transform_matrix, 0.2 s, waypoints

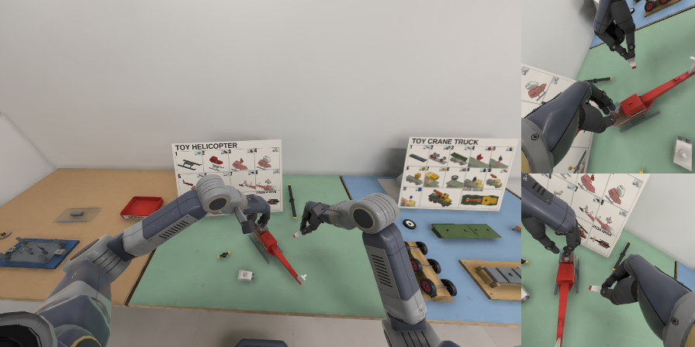R 433 -117 115, -12 30 -95, 98 19 -6, 0, tips 15 38 125, 18 48 125, 6 45 65, -10 42 57, -22 41 52. L 449 28 103, 0 0 -100, -63 78 0, 6, tips 15 -36 124, 24 -57 126, 6 -58 125, -10 -40 66, -21 -39 60. Base. Camera 118 4 601, 77 4 -64, 5 -100 0
right matrix: -0.165 0.979 -0.119 0.433 0.934 0.194 0.298 -0.117 0.315 -0.062 -0.947 0.115; gripper: 0.000; thumb: 0.015 0.038 0.125; index: 0.018 0.048 0.125; middle: 0.006 0.045 0.065; ring: -0.010 0.042 0.057; little: -0.022 0.041 0.052
left matrix: -0.779 -0.627 -0.004 0.449 -0.627 0.779 -0.003 0.028 0.005 0.000 -1.000 0.103; gripper: 0.006; thumb: 0.015 -0.036 0.124; index: 0.024 -0.057 0.126; middle: 0.006 -0.058 0.125; ring: -0.010 -0.040 0.066; little: -0.021 -0.039 0.060
base: 0.000 0.000 0.000

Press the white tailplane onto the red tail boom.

right matrix: -0.312 0.932 -0.184 0.396 0.895 0.353 0.273 -0.097 0.319 -0.080 -0.944 0.116; thumb: 0.016 0.047 0.122; index: 0.018 0.044 0.122; ring: -0.010 0.043 0.058; little: -0.021 0.041 0.052
left matrix: -0.779 -0.628 -0.003 0.449 -0.628 0.779 -0.003 0.027 0.004 0.000 -1.000 0.103; gripper: 0.007; thumb: 0.015 -0.036 0.125; index: 0.024 -0.058 0.126; little: -0.021 -0.039 0.059
